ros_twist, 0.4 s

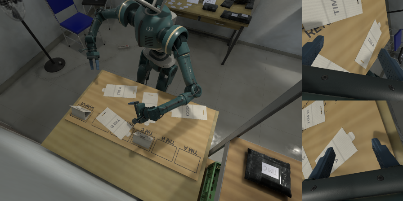R 435 -227 159, 44 50 -74, 22 -87 -45, 70. L 487 269 169, 17 -72 -67, -35 -68 64, 104. Base. Camera 723 672 1050, -37 -37 -85, -70 71 0

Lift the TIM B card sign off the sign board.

right_twist: {linear: {x: 0.004, y: -0.036, z: 0.078}, angular: {x: 1.31, y: 0.48, z: -0.04}}
right_gripper: {position: 0.070}
left_twist: {linear: {x: 0.121, y: 0.044, z: -0.090}, angular: {x: 1.02, y: -0.47, z: -1.00}}
left_gripper: {position: 0.104}
cmd_vel: {linear: {x: 0.000, y: 0.000}, angular: {z: 0.000}}
